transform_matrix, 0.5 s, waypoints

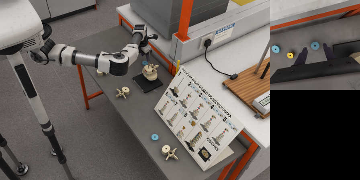R 822 -16 60, 21 1 -98, 1 -100 0, 54. Base. Camera 80 -1032 1171, 36 55 -75, 84 -54 1
matrix: 0.978 0.010 0.208 0.822 0.009 -1.000 0.006 -0.016 0.208 -0.004 -0.978 0.060; gripper: 0.054
base: 0.000 0.000 0.000

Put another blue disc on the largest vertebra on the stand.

matrix: 0.978 0.010 0.206 0.822 0.009 -1.000 0.006 -0.014 0.207 -0.004 -0.978 0.017
